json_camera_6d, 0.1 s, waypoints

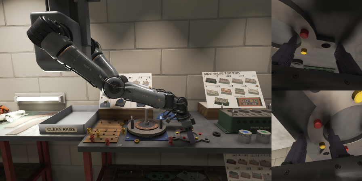R 305 262 810, 36 93 11, 15 -18 97, 46. L 327 235 953, 52 85 7, 16 -18 97, 83. Base. Camera 419, -2 -98 -18
{"right": {"position": [0.305, 0.262, 0.810], "rotation": [-0.921, 0.331, 0.206, 0.153, -0.178, 0.972], "gripper": 0.046}, "left": {"position": [0.327, 0.235, 0.953], "rotation": [-0.843, 0.490, 0.224, 0.156, -0.176, 0.972], "gripper": 0.083}, "base": [0.000, 0.000, 0.000]}

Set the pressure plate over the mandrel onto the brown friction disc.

{"right": {"position": [0.305, 0.264, 0.811], "rotation": [-0.919, 0.331, 0.213, 0.161, -0.179, 0.971], "gripper": 0.002}, "left": {"position": [0.327, 0.237, 0.953], "rotation": [-0.846, 0.488, 0.215, 0.147, -0.175, 0.974], "gripper": 0.043}, "base": [0.000, 0.000, -0.001]}
